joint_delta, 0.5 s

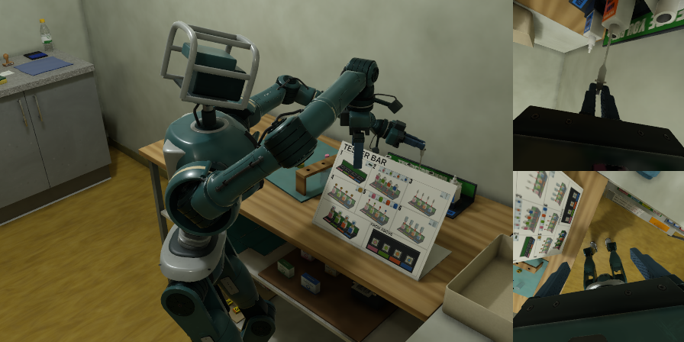R joints 134 18 -102 83 -49 98 -117, 413 -49 446, 0 0 -100, 0 -100 0, 110. L joints 93 67 -114 77 135 1 142, 662 453 215, 93 -14 -35, 14 99 -1, 11. Torso joints 438. Base. Camera 341 -1232 1073, -13 86 -50, 99 13 -4

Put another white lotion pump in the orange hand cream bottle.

R500500500503500498502500 L607376288443705615470489 T501 B500500500
